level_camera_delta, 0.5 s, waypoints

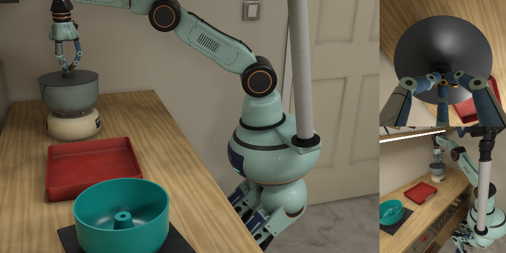R -420 345 1371, -1 100 0, 78 1 -63, 11, tips 0 -11 147, 11 7 146, -13 8 148. Base. Camera 585, 0 38 92, 100 0 0

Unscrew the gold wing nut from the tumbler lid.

R500494500500507500490t499509496i488497495m516490490 B500500500
